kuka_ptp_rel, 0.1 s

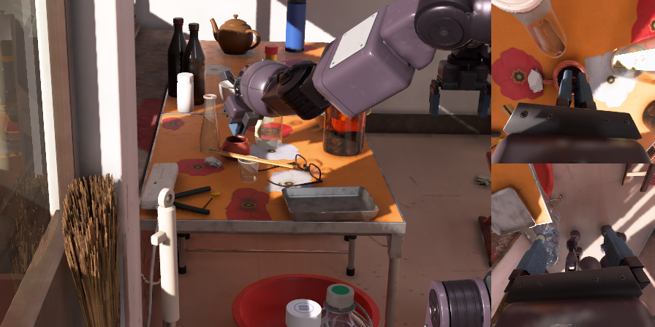R joints 99 21 -53 107 53 -115 90, 593 107 702, 0 0 -100, 0 -100 0, 94. L joints 80 52 -4 42 33 -51 18, 910 578 545, 47 23 -85, 44 -90 0, 9. Torso joints 9. Camera -1084 606 1228, 93 -2 -37, -2 -100 2

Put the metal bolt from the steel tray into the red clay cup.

L: PTP_REL {A1 0.78, A2 -0.48, A3 -0.12, A4 -2.20, A5 0.12, A6 1.37, A7 -0.93}
L: GRIP(0.1)
